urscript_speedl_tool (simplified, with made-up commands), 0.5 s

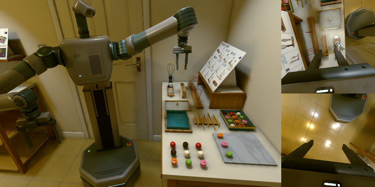R -516 557 602, 0 100 0, 98 0 18, 128. L 297 396 1194, 1 100 -3, -99 1 10, 52. Base. Camera 635, -3 45 89, 100 6 0

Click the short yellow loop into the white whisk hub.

right: speedl(in_tool([0.000, -0.001, 0.000, 0.00, 0.00, 0.00]), a=5)
right: rq_move(0)
left: speedl(in_tool([-0.022, 0.110, -0.012, 0.01, 0.03, -0.02]), a=5)
left: rq_move(172)
set_base([0.000, 0.000, 0.000])
